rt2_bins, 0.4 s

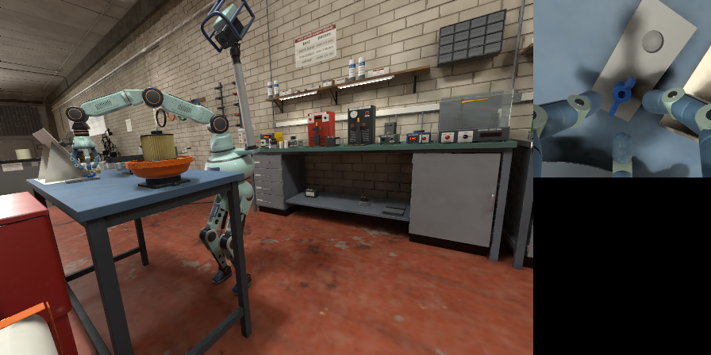R 603 -269 930, 1 0 -100, -12 -99 0, 39, tips 0 -27 147, 24 14 146, -24 14 146. Base. Camera 892 1106 1008, -77 -61 -18, -61 79 -7

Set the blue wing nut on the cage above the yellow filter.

0 128 128 105 128 128 126 192 128 127 129 128 128 129 128 128 129 128 128 128
